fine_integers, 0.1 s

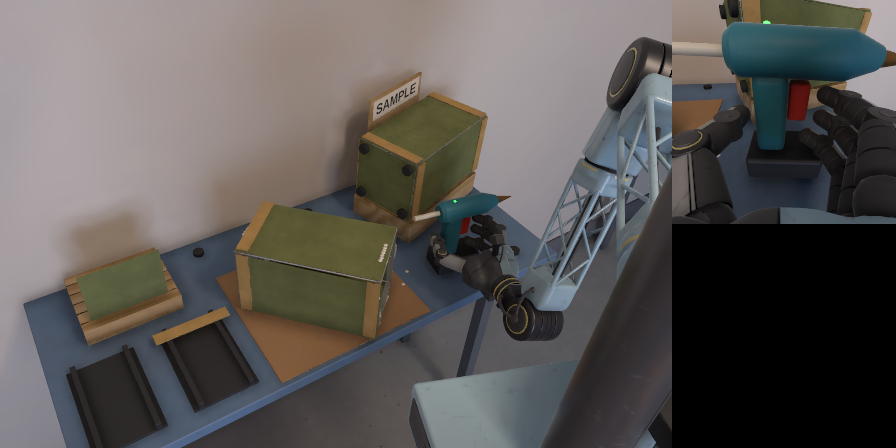R 689 -51 90, 98 17 -9, 17 -99 0, 78, tips 0 -54 176, 30 47 178, 0 47 178, -30 33 178. Base. Camera -243 426 986, 74 -16 -65, -19 -98 3
68916,-5131,8963,-22294,-1823,-20382,7800,0,-5411,17599,3034,4676,17836,0,4719,17842,-3034,3285,17827,0,0,0

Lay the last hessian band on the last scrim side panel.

68089,-5276,8949,-22292,-1823,-20378,7591,0,-5211,17599,3034,4745,17837,0,4664,17845,-3034,4585,17828,-13,0,2
